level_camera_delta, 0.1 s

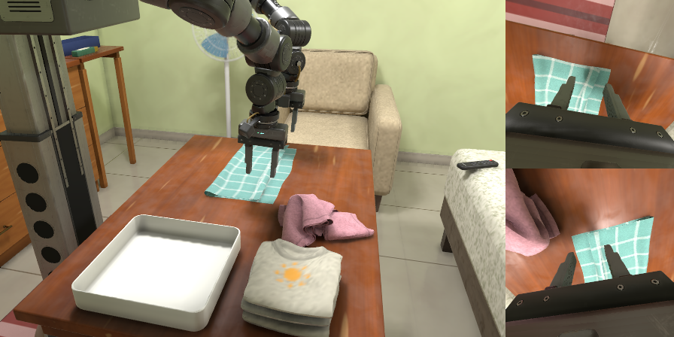R 19 427 871, -5 100 1, -97 -5 26, 50. L 97 429 1191, -5 100 1, 96 5 -26, 50. Camera 510, 0 44 90, 100 0 0

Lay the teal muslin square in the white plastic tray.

R501501500500500501499 L501500500500500500500
